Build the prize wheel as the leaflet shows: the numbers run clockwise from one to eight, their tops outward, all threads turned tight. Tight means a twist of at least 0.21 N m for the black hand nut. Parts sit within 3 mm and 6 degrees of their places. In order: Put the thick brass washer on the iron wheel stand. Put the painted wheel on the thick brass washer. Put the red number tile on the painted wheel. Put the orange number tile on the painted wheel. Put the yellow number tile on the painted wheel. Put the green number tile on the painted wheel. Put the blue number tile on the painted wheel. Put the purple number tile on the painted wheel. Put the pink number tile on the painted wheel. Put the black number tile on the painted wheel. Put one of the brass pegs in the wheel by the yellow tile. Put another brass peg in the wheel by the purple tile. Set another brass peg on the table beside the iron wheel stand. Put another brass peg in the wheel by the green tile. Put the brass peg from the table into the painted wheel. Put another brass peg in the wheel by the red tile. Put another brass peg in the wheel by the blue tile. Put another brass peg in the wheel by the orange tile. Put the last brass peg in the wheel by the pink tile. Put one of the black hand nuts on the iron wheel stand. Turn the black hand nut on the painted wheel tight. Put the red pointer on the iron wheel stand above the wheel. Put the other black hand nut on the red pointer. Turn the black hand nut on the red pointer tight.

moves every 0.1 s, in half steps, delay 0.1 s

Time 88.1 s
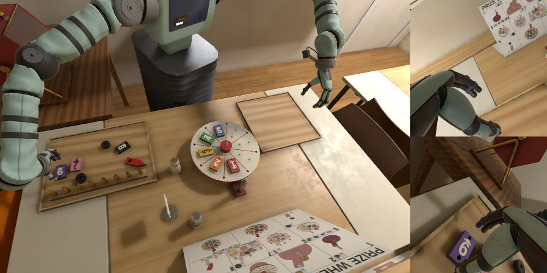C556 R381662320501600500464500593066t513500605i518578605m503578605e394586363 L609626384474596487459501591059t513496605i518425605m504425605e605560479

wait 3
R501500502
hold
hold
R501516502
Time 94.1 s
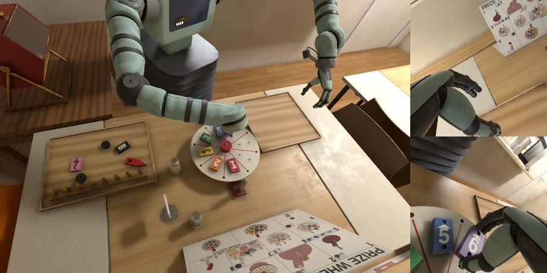C556 R537651362500600500544500590048t512508604i519568605m504569605e458596352 L609626384474596487459501591059t513496605i518425605m504425605e605560480

hold
hold
R498502501
Rt503531493
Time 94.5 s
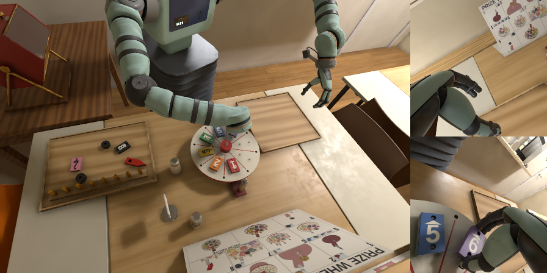C556 R540653363501600500546500589048t512508604i519568605m504569605e461598354 L609626384474596487459501591059t513496605i518425605m504425605e605560480

R498504501500504500500
R498508501500506500500
R498510501500504500500
R498512501
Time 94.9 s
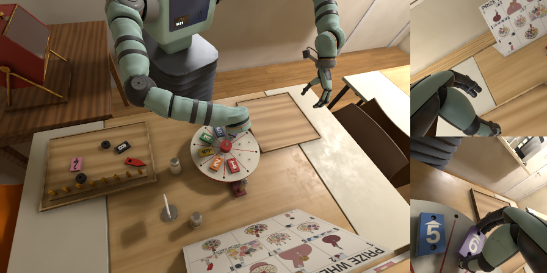C556 R540654363501600499548500588048t512508604i519568605m504569605e461599354 L609626384474596487459501591059t513496605i518425605m504425605e605560480

R498516501
R498516501t504531493
R498510501
hold
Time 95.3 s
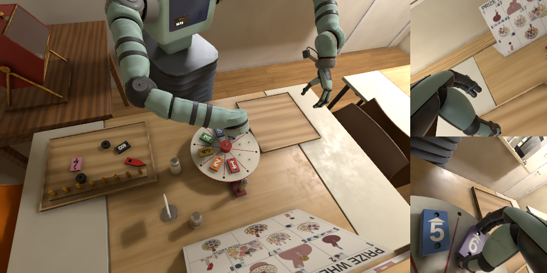C556 R540657363501600500549500587048t512508604i519568605m504569605e461600354 L609626384474596487459501591059t513496605i518425605m504425605e605560480

hold
Rt502516498i499489499m500494499
Rt499500500i500499500m500500501
Rt500499500i500501500m500501500
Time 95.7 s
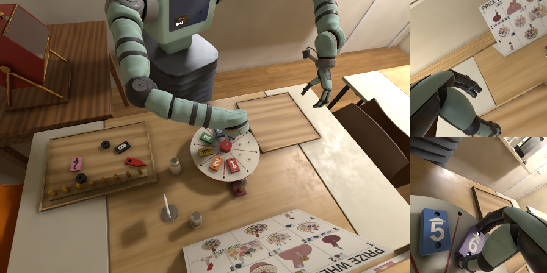C556 R540657363501600500549500587049t513507604i518569605m504569605e461600354 L609626384474596487459501591059t513496605i518425605m504425605e605560480

Rt500499500i500502500m500502500
Rt500499500i500502500m500502500
Rt500498500i500503500m500503500
Rt500493500i500508500m500509500
Rt500494500i500507500m500511500
Rt500496500m499511499
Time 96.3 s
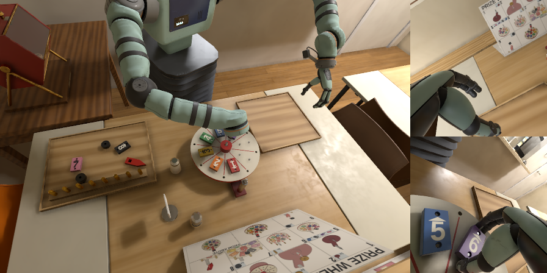C556 R540657363501600500549500587061t513502605i518576606m504575605e461600354 L609626384474596487459501591059t513496605i518425605m504425605e605560480

Rt500499500i499501500m499508499
R499492503t500501500
R499476503m500502500
R490462499
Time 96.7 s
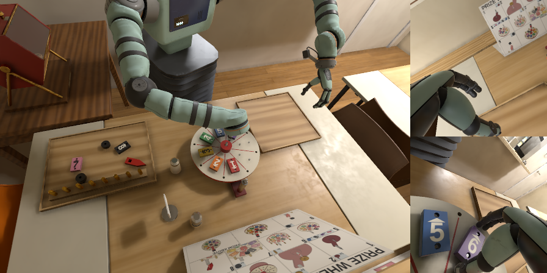C556 R540656363501600500549500587069t513500604i518578605m503585605e461600354 L609626384474596487459501591059t513496605i518425605m504425605e605560480

R472454493500496500500t500506501i500496501m500496501
R446464489503492501500t500501500i501500500m500497501
R417482480503488501500t500499500i500501500m500494501
R396498477500486500500t500503500i500499500m500499500
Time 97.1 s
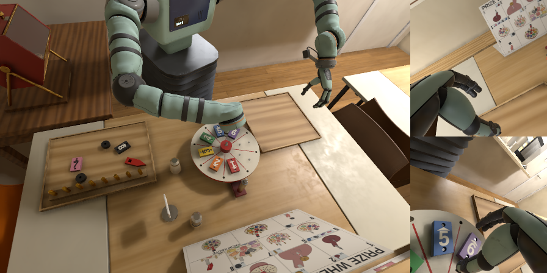C556 R532648361501600500546500589064t513503605i518577606m503582605e455595351 L609626384474596487459501591059t513496605i518425605m504425605e605560480

R388508475500484500500t500509500i499495500m500498500e412486491
R383514474501484502500t500499500i500501500m500499500
R383516474501484502500m500498500
R383516474501482502500
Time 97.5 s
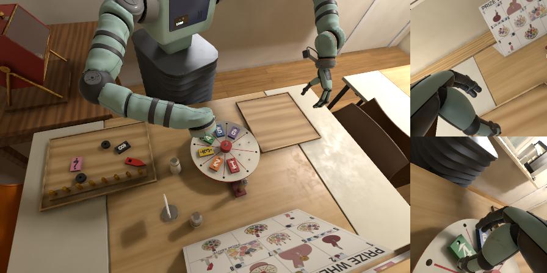C556 R508649355501600499535500594060t512505605i518576606m503579606e435593349 L609626384474596487459501591059t513496605i518425605m504425605e605560480

R383516474501482502500
R382516472501484502500
R383516474499484503500
R383516474499482503500
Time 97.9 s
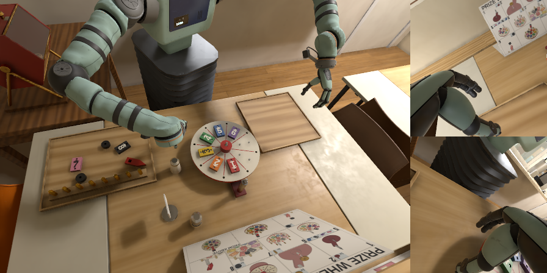C556 R483652349502600500524500597065t512501605i518578606m503578606e417590352 L609626384474596487459501591059t513496605i518425605m504425605e605560480

R383514474501482502500
R383514474501484502500
R383516474499484503500
R383516474499484503500
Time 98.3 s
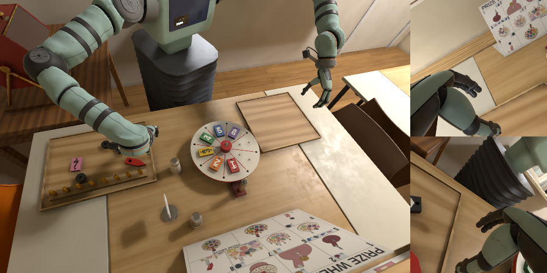C556 R457655343501600500511500599065t512501605i518578606m503578606e404584356 L609626384474596487459501591059t513496605i518425605m504425605e605560480

R383514474501484502500e467472518
R383514474501482502500
R383514474498482501500
R383514474498484501500
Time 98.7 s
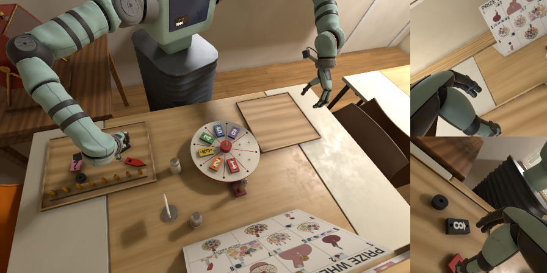C556 R432657337501600500499500600065t512501605i518578606m503578606e396579361 L609626384474596487459501591059t513496605i518425605m504425605e605560479

R383514474499484503500
R383516474499484503500
R383516474498484501500
R395512478498484501500
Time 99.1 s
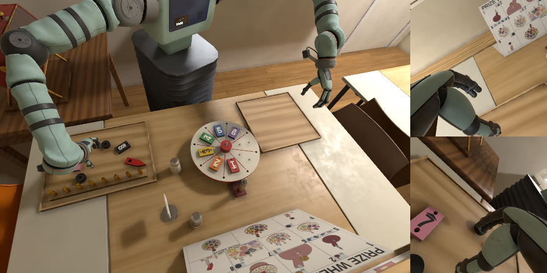C556 R407660331501600500487500599065t512501605i518578606m503578606e391578364 L609626384474596487459501591059t513496605i518425605m504425605e605560479

R417510483499488503500
R447506490499492503500
R476504496
hold
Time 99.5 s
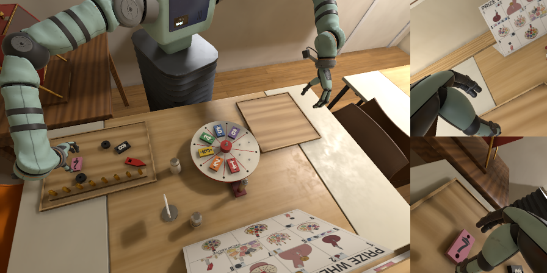C556 R392662327501600500480500598065t512501605i518578606m503578606e390580365 L609626384474596487459501591059t513496605i518425605m504425605e605560479

R499502503
hold
hold
R499516503
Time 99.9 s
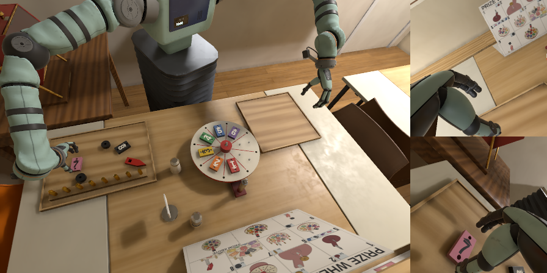C556 R392662327500600500479500598065t512501605i518578606m503578606e390580365 L609626384474596487459501591059t513496605i518425605m504425605e605560479

R499530503
R499532503
R501528502
R500516500
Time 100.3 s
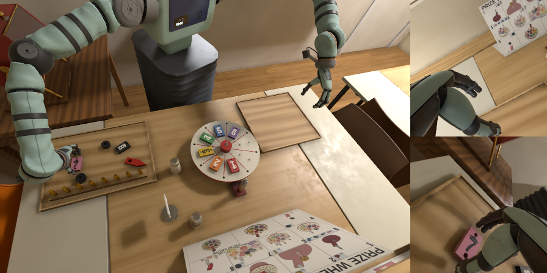C556 R392668328500600500480500598065t512501605i518578606m503578606e391584365 L609626384474596487459501591059t513496605i518425605m504425605e605560479

R501506502
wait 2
Rt500501500i500499500m500498500
Rt500503500i500497500m500495500
hold
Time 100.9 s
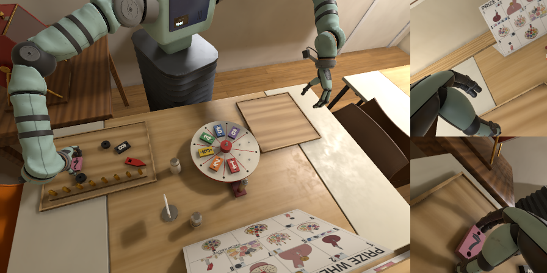C556 R392669328500600500479500598064t512501605i518578606m503577606e392586364 L609626384474596487459501591059t513496605i518425605m504425605e605560479

Rt500503500i500497500m500495500
Rt500503500i500497500m500495500
Rt500503500i500497500m500495500
Rt500503500i500497500m500495500
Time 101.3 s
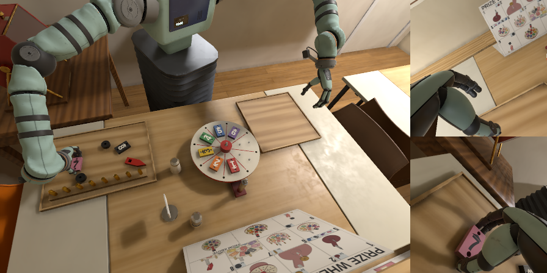C556 R392669328500600500479500598055t513505605i518574606m503571606e392586364 L609626384474596487459501591059t513496605i518425605m504425605e605560479

Rt500503500i500497500m500498500
Rt500499500i500497500m500500499
Ri500497500
Ri500496500
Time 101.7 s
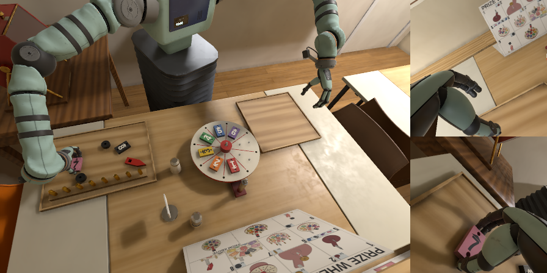C556 R392669328500600500479500598053t513505605i518571606m503570605e392586364 L609626384474596487459501591059t513496605i518425605m504425605e605560479

Rt500499500i500496500
Ri500501500
Rt501512500i500495499m500496500
Rt501525497i500488498m500493499
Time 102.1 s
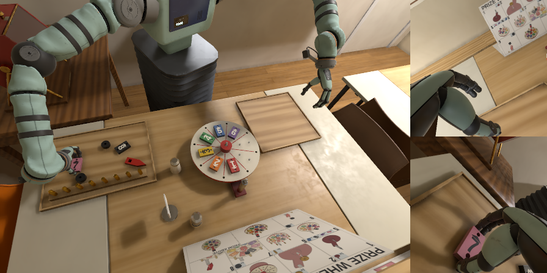C556 R392669328500600500479500598054t512504605i518569606m503570605e392586364 L609626384474596487459501591059t513496605i518425605m504425605e605560479

Rt502531494i499481496m500490498
hold
Rt502530494i499478496m500487498
hold
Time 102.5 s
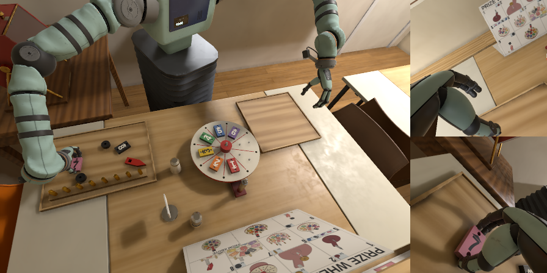C556 R392669328500600500479500598048t513508605i517568605m503569605e392586364 L609626384474596487459501591059t513496605i518425605m504425605e605560479

Rm501488498
hold
R498500501
R498492501
R504482502
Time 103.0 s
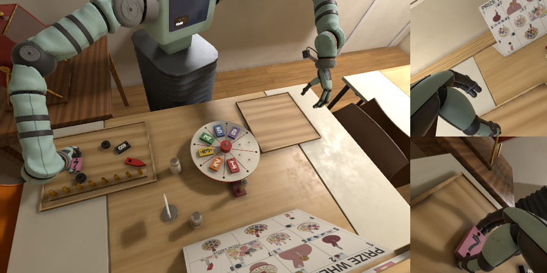C556 R392669328500600500479500598048t513507605i517567605m503568605e392586364 L609626384474596487459501591059t513496605i518425605m504425605e605560479

R522472505500506500500
R543466509500512500500
R571468513500518500500
R592472516500524500500
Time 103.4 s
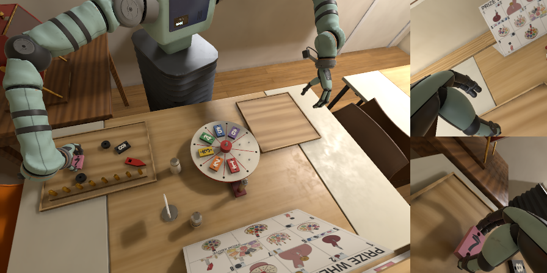C556 R397663328500600500484500599048t513507605i517567605m503568605e391581365 L609626384474596487459501591059t513496605i518425605m504425605e605560479

R607476517499528498500
R615478519501532497500e514490489
R619478521501532497500e518492487
R619478521501532497500
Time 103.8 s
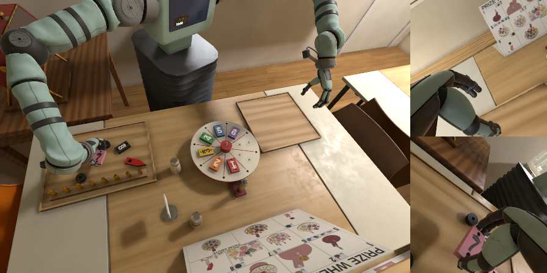C556 R419657331500600499504501600048t513507605i517567605m503568605e392577363 L609626384474596487459501591059t513496605i518425605m504425605e605560479

R619478521501532497500
R618478519501532497500
R619478518499532498500
R620476520499532498500
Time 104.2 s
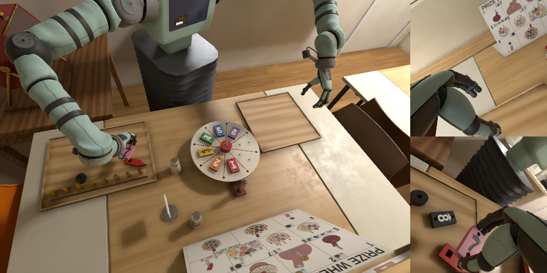C556 R445652335500600499527501596048t513507605i517567605m503568605e397578360 L609626384474596487459501591059t513496605i518425605m504425605e605560479

R619476521501532497500t501531493
R619478521501532497500
R620478520499532498500
R620476520498532497500e549508477
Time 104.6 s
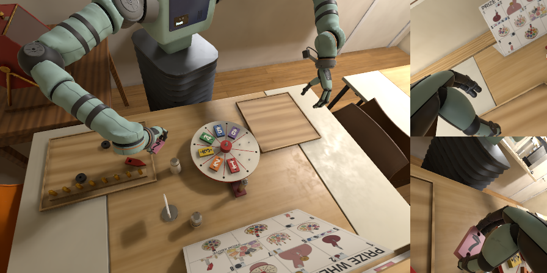C556 R470647339499600498549502587048t512507605i517567605m503568605e404581356 L609626384474596487459501591059t513496605i518425605m504425605e605560479

R619476518500532496500
R618478519501532497500
R619478521499532498500
R619476521498532497500
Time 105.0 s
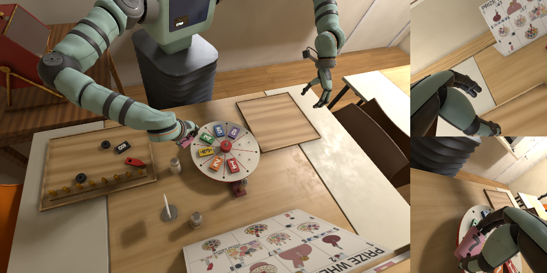C556 R496642343499600498568502573048t512507604i517567605m504568605e417584351 L609626384474596487459501591059t513496605i518425605m504425605e605560480

R620476520498532497500
R620478520498532497500
R620478520498532497500
R616484520498532497500e591492498
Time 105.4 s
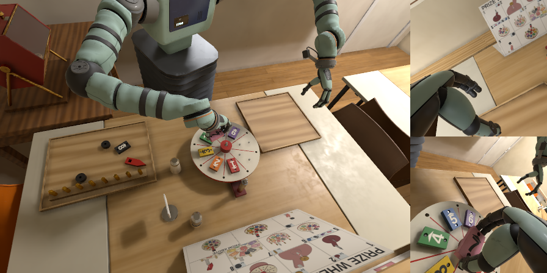C556 R522637347499600498584502555048t512507604i517567605m504568605e434585347 L609626384474596487459501591059t513496605i518425605m504425605e605560480

R603506519498528497500e585500504
R589532515498524497500e576516512
R563558511498518497500e556532515
R537570507498510497500e536538516
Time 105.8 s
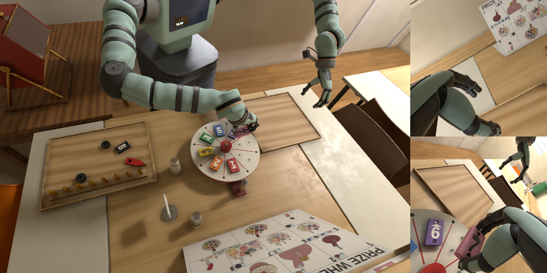C556 R545638351499600498593501536048t512507604i517567605m504568605e452586348 L609626384474596487459501591059t513496605i518425605m504425605e605560480

R517570504499506498500
R507560503
R501536502
R499514503
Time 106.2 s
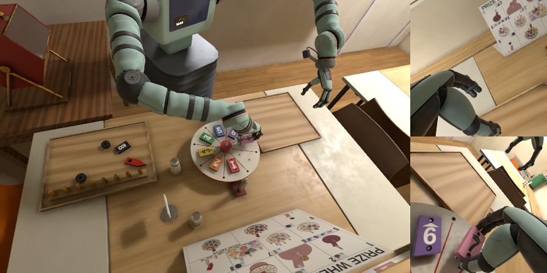C556 R550652351500600498595501531048t512507604i517567605m504568605e458594351 L609626384474596487459501591059t513496605i518425605m504425605e605560480

hold
R498502501499500498500
hold
hold
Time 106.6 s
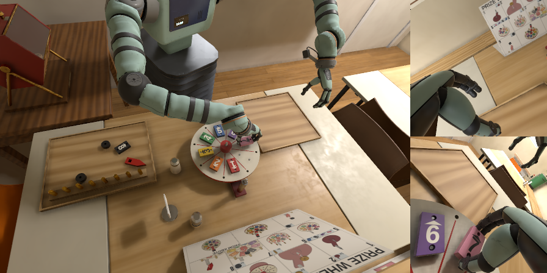C556 R550654352501600497595500531048t512507604i517567605m504568605e458595352 L609626384474596487459501591059t513496605i518425605m504425605e605560480

R498504501500502500500
R498506501502504499500t503531494i500480496m500488497
R498510501
R498512501
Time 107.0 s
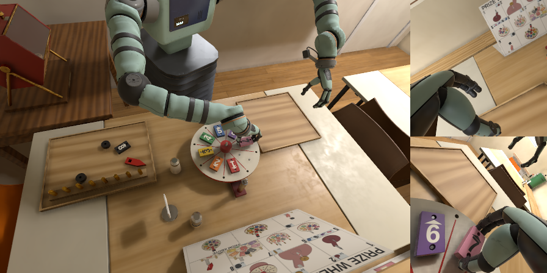C556 R550654351501600498595500530048t512507604i517567605m503568605e458595352 L609626384474596487459501591059t513496605i518425605m504425605e605560480

R498514501
R498516501
hold
R499504503
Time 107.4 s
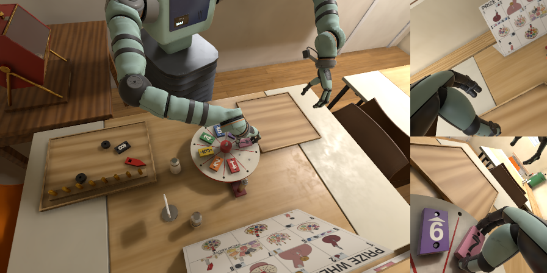C556 R550657351501600498595500530048t512507604i518567605m503568605e458597352 L609626384474596487459501591059t513496605i518425605m504425605e605560480

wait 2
Rt502524497i500485498m500491498
Rt501508500i500495500m500497500
Rt500499500i500501500m500501500
Rt500499500i500501500
Rt500499500i500502500m500502500
Rt500499500i500502500m500502500
Rt500496500i500506500m500506500
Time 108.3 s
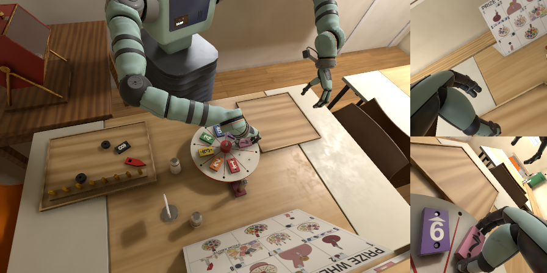C556 R550657352501600498595500530053t512504604i518569606m503570605e458597352 L609626384474596487459501591059t513496605i518425605m504425605e605560479

Rt501493500i500511500m500508500
Ri500511499
Rt501498500i499509499
R498498501t500502500i500502499m500502500
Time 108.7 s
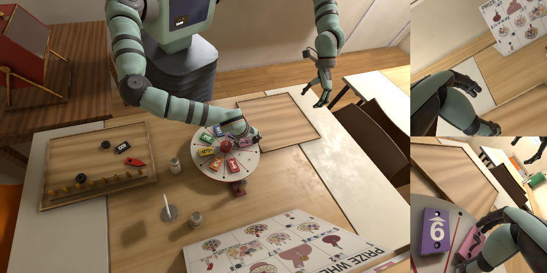C556 R550657352501600498595499530068t513497604i518580605m503576605e458597352 L609626384474596487459501591059t513496605i518425605m504425605e605560480

R498484501t500504500i500497500m500501500
R498466501t500508501i500493501m500498500
R490452499t500501500i500498500m500501500
R475446501500498500500m500501500
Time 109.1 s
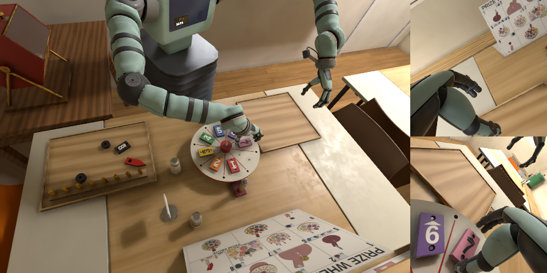C556 R550652351501600498595499530062t513503605i518577605m503577605e457595351 L609626384474596487459501591059t513496605i518425605m504425605e605560480

R446456500500494500500
R419474498501490502500
R397494497501488502500
R386512498501488502500
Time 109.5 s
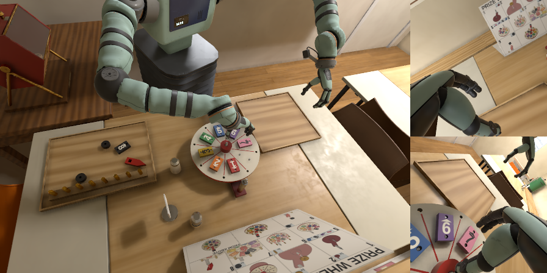C556 R537644351501600497594500534065t513501605i518578605m503578605e446589348 L609626384474596487459501591059t513496605i518425605m504425605e605560480

R381520498503486501500
R381522498503486501500e404486512
R381524498502486503500
R381524498502486503500
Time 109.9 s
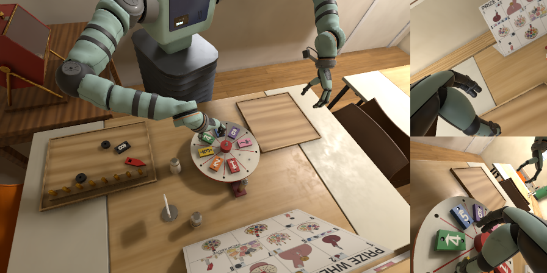C556 R512648350502600498590500543065t513501605i518578605m503578605e424587349 L609626384474596487459501591059t513496605i518425605m504425605e605560480

R380524496501486502500
R380522496501488502500
R381522498502488503500
R381524498502486503500
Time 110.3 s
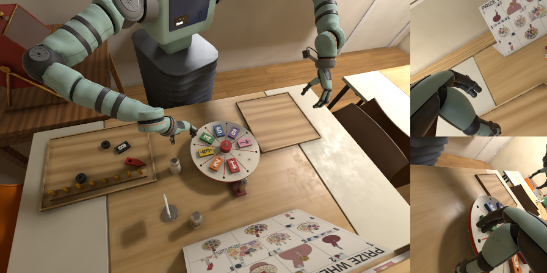C556 R486652349501600498586500552065t513501605i518578605m503578605e405582356 L609626384474596487459501591059t513496605i518425605m504425605e605560479

R381524498501486502500
R381522498503486501500
R380522496503486501500
R381524498501486502500
